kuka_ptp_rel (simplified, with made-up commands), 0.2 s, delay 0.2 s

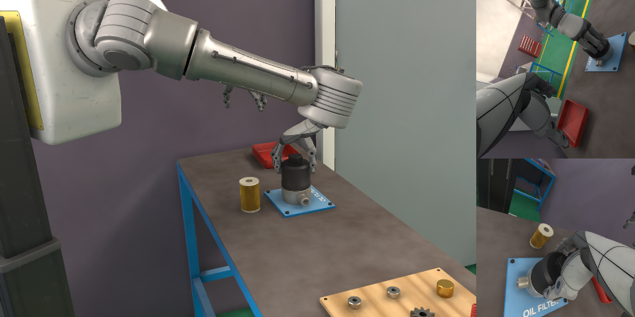R joints 51 47 -57 87 103 -72 -76, 598 -194 103, 1 1 -100, -41 91 0, 74, tips 11 6 134, 25 94 136, 7 98 135, -11 93 131. L joints 107 40 -138 101 -6 -17 102, 678 65 232, 34 18 -92, -47 88 0, 94, tips 10 4 134, 25 -106 136, 6 -107 135, -11 -107 131. Torso joints 798. Base. Camera -409 -979 624, 66 66 -35, 69 -72 -6

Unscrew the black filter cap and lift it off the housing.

R: PTP_REL {A1 3.12, A2 -4.23, A3 -2.95, A4 -4.30, A5 -2.61, A6 -9.55, A7 -16.15}
R: GRIP(59.5)
R: SET_thumb({thumb_x -1.1, thumb_y -0.5, thumb_z -0.1})
L: PTP_REL {A1 0.11, A2 -0.01, A3 -0.06, A4 0.17, A5 0.02, A6 -0.14, A7 0.03}
